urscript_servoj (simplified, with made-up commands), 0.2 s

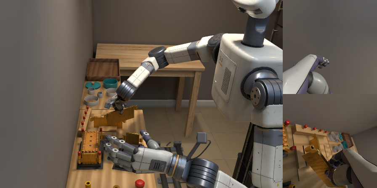R joints 59 42 -82 98 36 -112 105, 498 -305 166, -28 -20 -94, 53 -85 2, 0, tips 17 45 123, 23 59 124, 5 58 126, -12 57 121, -27 63 109. L joints -1 24 28 123 81 -43 44, 517 317 474, 52 -85 3, -84 -52 -19, 96, tips 15 12 123, 21 -106 124, 4 -106 125, -13 -107 122, -28 -104 102. Torso joints 901. Base. Camera 575 958 953, -12 -87 -47, -99 11 6
right: servoj([1.0211, 0.7337, -1.4324, 1.7165, 0.6313, -1.9527, 1.8301])
right: rq_move(255)
right: set_thumb([0.017, 0.045, 0.123])
right: set_index([0.023, 0.059, 0.124])
right: set_middle([0.005, 0.058, 0.126])
right: set_ring([-0.012, 0.057, 0.121])
right: set_little([-0.027, 0.063, 0.109])
left: servoj([-0.0229, 0.4146, 0.4956, 2.1381, 1.4070, -0.7568, 0.7741])
left: rq_move(0)
left: set_thumb([0.015, 0.012, 0.123])
left: set_index([0.021, -0.106, 0.124])
left: set_middle([0.004, -0.106, 0.125])
left: set_ring([-0.013, -0.107, 0.122])
left: set_little([-0.028, -0.104, 0.102])
set_torso([0.901])
set_base([0.000, 0.000, 0.0000])

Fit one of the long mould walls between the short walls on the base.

right: servoj([1.0110, 0.7102, -1.4730, 1.8382, 0.5796, -1.9578, 1.7965])
right: set_thumb([0.019, 0.068, 0.111])
right: set_index([0.021, 0.045, 0.119])
right: set_middle([0.005, 0.054, 0.124])
right: set_ring([-0.012, 0.053, 0.119])
left: servoj([-0.0239, 0.4144, 0.4967, 2.1393, 1.4073, -0.7570, 0.7745])
set_base([0.000, 0.000, 0.0001])
